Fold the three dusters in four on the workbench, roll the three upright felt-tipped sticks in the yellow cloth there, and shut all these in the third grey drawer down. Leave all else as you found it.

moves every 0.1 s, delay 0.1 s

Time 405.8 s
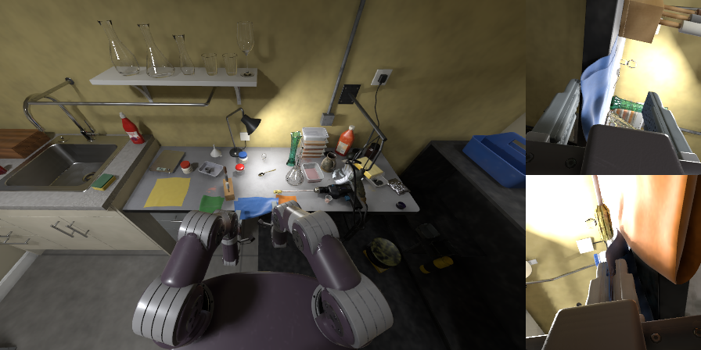C548 R519713386496518598501598482007e525634322 L469718368506514599501401514067e469642319 E500548

L482494476496499506497
L472489479495499507500
L464484482495499508497
L462482486495499508500
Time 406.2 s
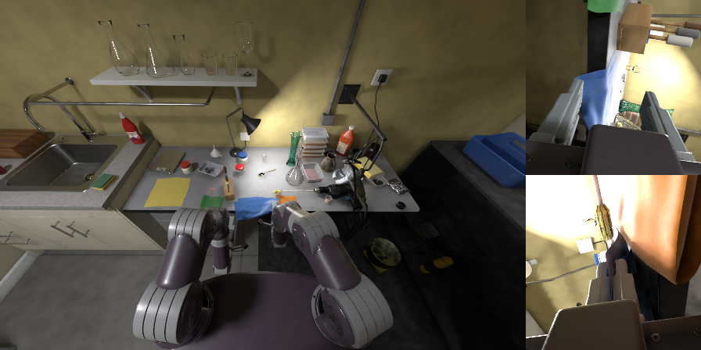C548 R519713387495518598501598482007e525635322 L459714358504521598509403521061e462637319 E500548

L463481491494499508497
L467480495493500510500
L471481498491501512497
L474481499490502512500
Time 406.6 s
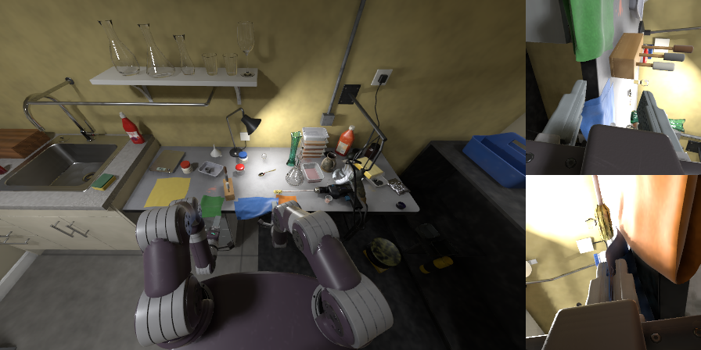C548 R519713387495518598501598482007e526635323 L443706354500532595523408531055e442624320 E500548

L475480499490502512497
L477481499490502512500
L480482500491502511500
L486485500493501509500
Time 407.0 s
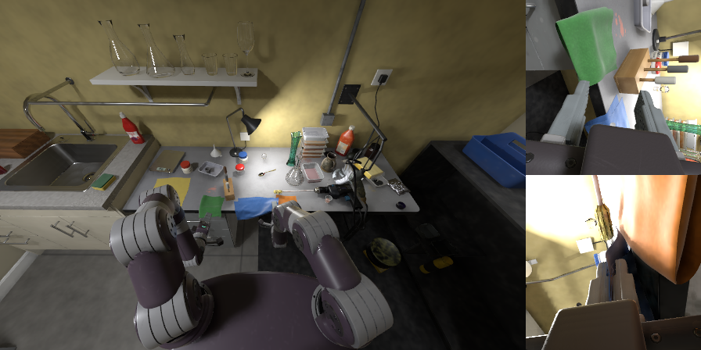C548 R519713387495518598501598482007e526635323 L432697354496545589539419543052e431606318 E500548

L491489499495501507500
L495493500
hold
hold
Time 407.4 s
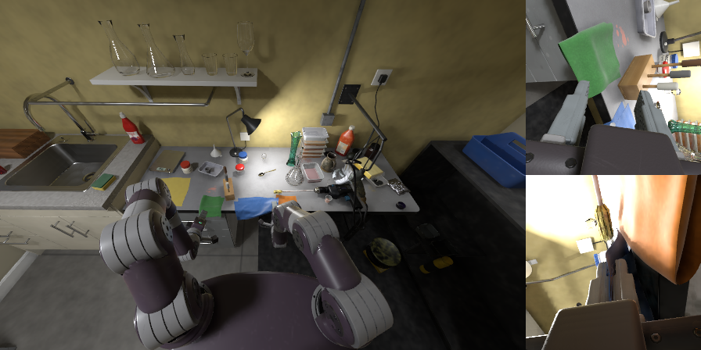C548 R519713387496518598501598482007e526635323 L428693354493550586546425547052e428597316 E500548

hold
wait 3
L503500499
hold
hold
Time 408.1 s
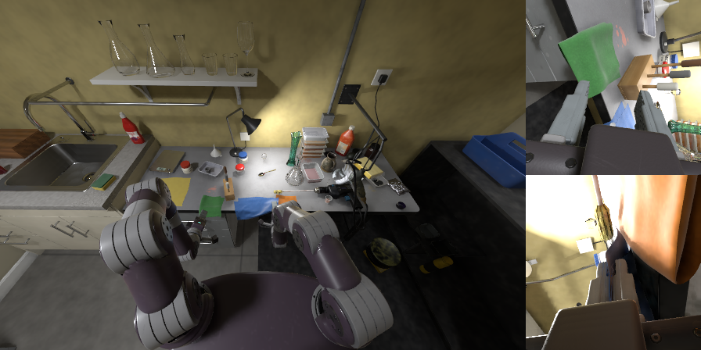C548 R519713387496518598501598482007e526634323 L428693354493550586546425547052e429597316 E500548

L506501505499498498497
L511502511498496496500
L516502517498495493497
L520503521498493490500
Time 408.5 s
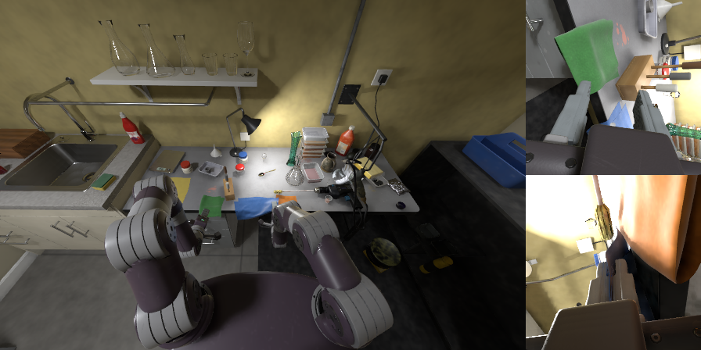C548 R519712387496518598501598482007e526634323 L431694357492552585541424550046e433596318 E500548

L523505524497492488497
L525507525496491487500
L525508524496491486497
L524508524496491486500
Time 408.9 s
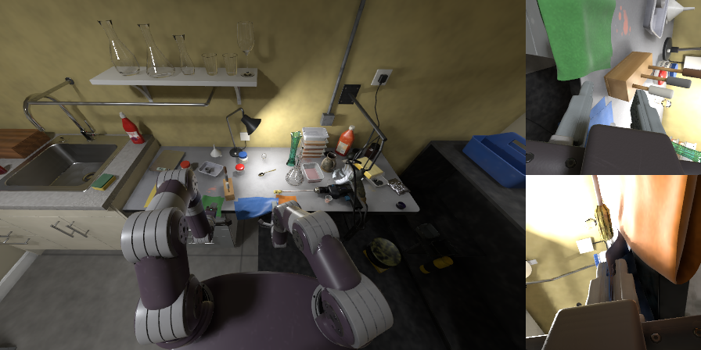C548 R519713386496518598501598482007e525634322 L441696368492557582519421558040e446594323 E500548

L523509523496491486497
L523509521496491486500
L522509520496490487497
L522510519496490488500
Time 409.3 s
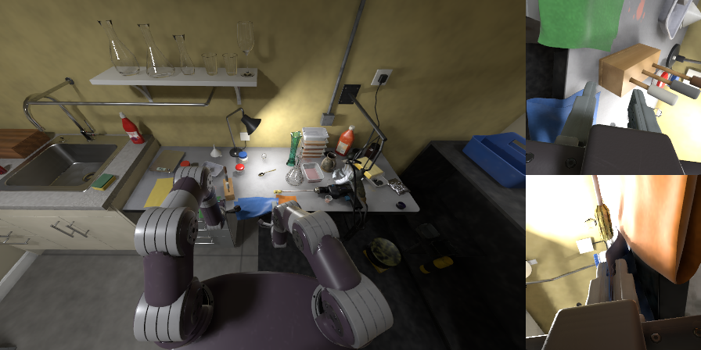C548 R519713386496518598501598482007e525634322 L450700379493564577493423563034e456594326 E500548

L522512518496490488497
L521513517495489488500
L519515516495489488497
L517517515496490488500
